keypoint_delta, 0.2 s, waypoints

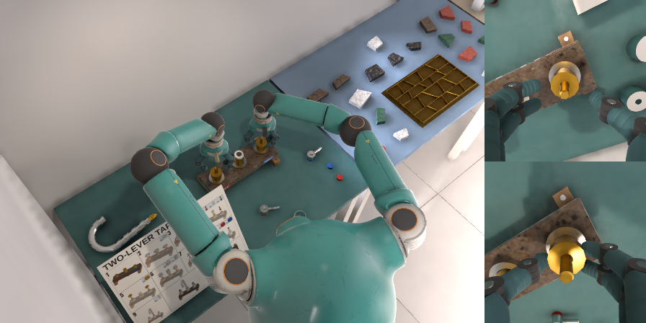R 79 1440 972, 1 100 0, 98 -1 18, 33, tips 0 -25 145, 12 25 146, -12 24 146. L -78 1398 849, 0 100 0, -98 0 -18, 53, tips 0 35 145, 12 -34 147, -12 -34 147. Base. Camera 1545, 1 85 53, 100 -1 0

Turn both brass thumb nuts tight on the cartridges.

R500500500514500503484500497t500518493i500484495m500486496 L500502501496499500505499502t500500500i500500500m500499500 B500500500
